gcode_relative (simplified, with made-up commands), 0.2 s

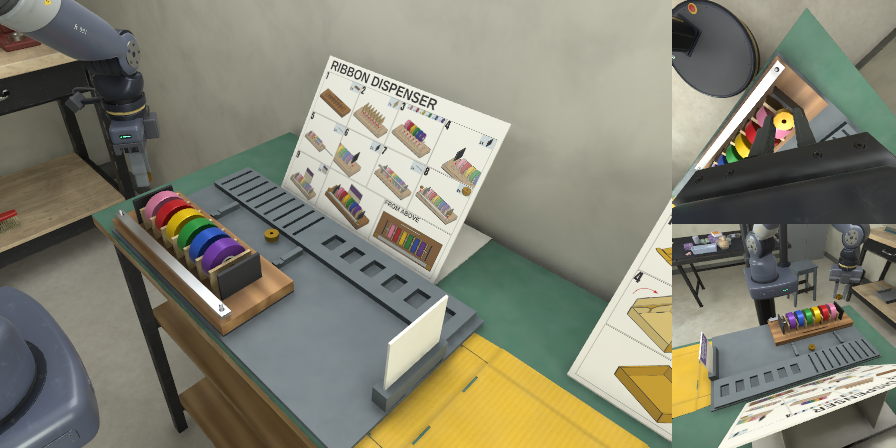R 420 256 134, 0 0 -100, 53 85 0, 27. Base. Camera 121 -549 637, 55 56 -61, 72 -70 1

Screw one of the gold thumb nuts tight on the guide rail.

G91 G1 X-15.4 Y11.7 Z-4.8 A0.2 B0.1 C21.8 S17.5
